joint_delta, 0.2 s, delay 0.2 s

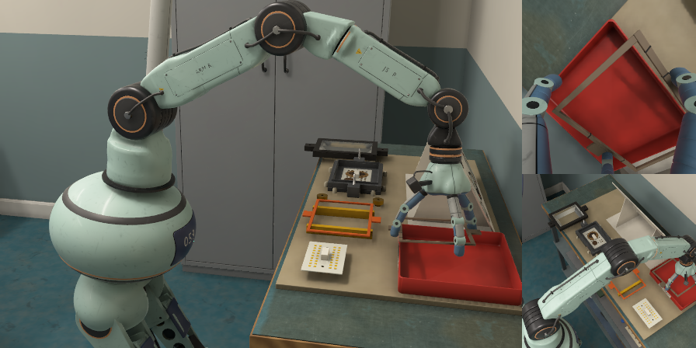R joints 7 47 65 -10 57 -110, 631 -123 92, 5 -17 -98, -31 94 -17, 142, tips 0 -77 147, 80 42 140, -79 42 141. Torso joints 287. Base. Camera 509 -1284 617, -19 92 -33, 98 20 1

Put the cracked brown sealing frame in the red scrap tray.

R496585335497571495499t500500500i490498504m510498504 B500500500
